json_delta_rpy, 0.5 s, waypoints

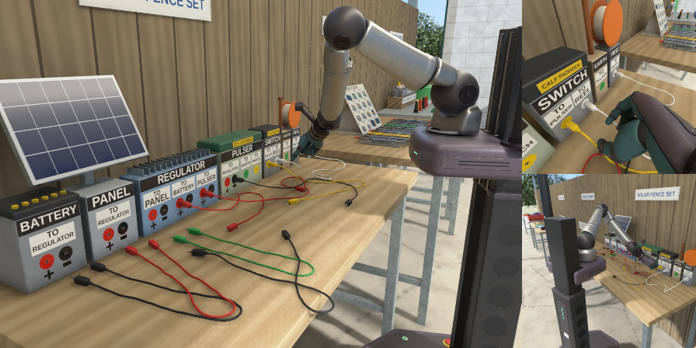R 503 -258 89, 58 -6 -81, -11 -99 0, 15, tips 15 26 124, 15 67 125, 6 44 74, -10 40 66, -21 39 60. Base. Camera 356 1156 425, 18 -94 -27, -98 -19 0

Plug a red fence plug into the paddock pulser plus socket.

{"arm": {"position": {"x": -0.1, "y": 23.4, "z": -2.3}, "rotation": {"roll": 0.3, "pitch": -0.1, "yaw": 37.4}, "thumb": {"thumb_x": 0.6, "thumb_y": 0.3, "thumb_z": 0.0}, "index": {"index_x": -0.1, "index_y": -0.4, "index_z": 0.0}, "middle": {"middle_x": -0.1, "middle_y": 0.1, "middle_z": 0.0}, "ring": {"ring_x": 0.0, "ring_y": -0.2, "ring_z": -0.1}, "little": {"little_x": 0.4, "little_y": -0.1, "little_z": -0.7}}, "base": {"forward": 0.2, "left": -0.1, "turn_left": 0.0}}
